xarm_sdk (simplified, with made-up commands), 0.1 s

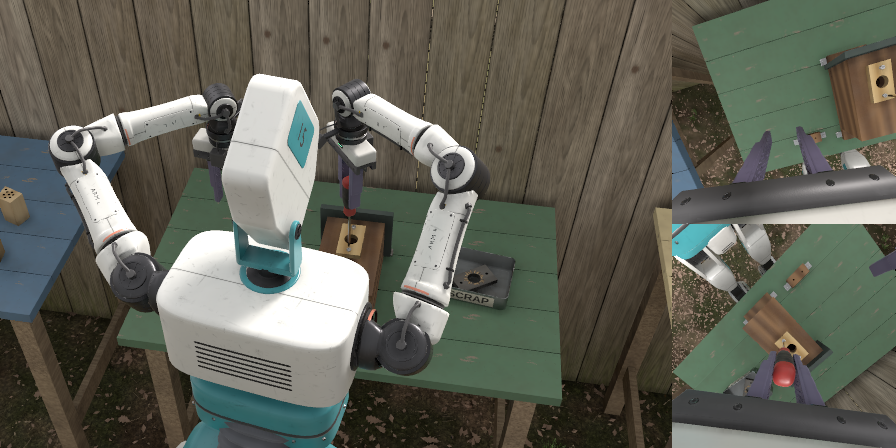R 480 -20 304, 1 0 -100, 70 72 1, 29. L 450 249 257, 0 0 -100, 0 -100 0, 46. Base. Camera -804 -384 1489, 69 21 -69, 30 -95 0
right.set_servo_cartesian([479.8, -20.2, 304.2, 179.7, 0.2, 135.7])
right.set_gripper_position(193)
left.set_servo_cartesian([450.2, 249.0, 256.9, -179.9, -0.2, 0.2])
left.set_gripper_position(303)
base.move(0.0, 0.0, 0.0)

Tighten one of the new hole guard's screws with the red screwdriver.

right.set_servo_cartesian([479.9, -20.2, 304.2, 179.7, 0.2, 161.7])
right.set_gripper_position(0)
left.set_servo_cartesian([450.0, 249.2, 256.7, -179.9, -0.2, 0.2])
